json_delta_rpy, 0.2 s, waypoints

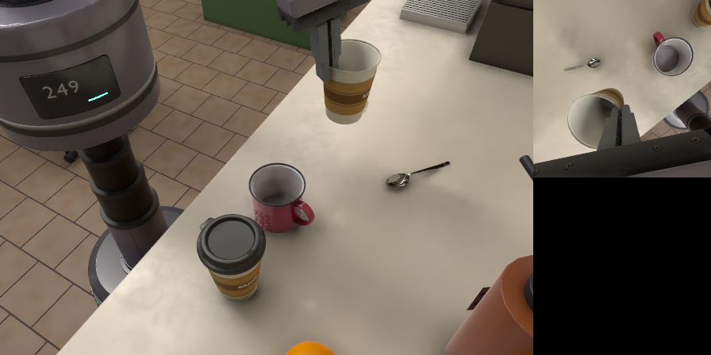R 409 355 209, 0 14 -99, 0 -99 -14, 4. Camera 864 41 582, -61 27 -75, 44 90 -3

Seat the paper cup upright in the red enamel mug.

{"arm": {"position": {"x": 20.1, "y": -50.1, "z": 0.0}, "rotation": {"roll": -0.6, "pitch": 0.1, "yaw": -0.1}, "grip": 0.00}}
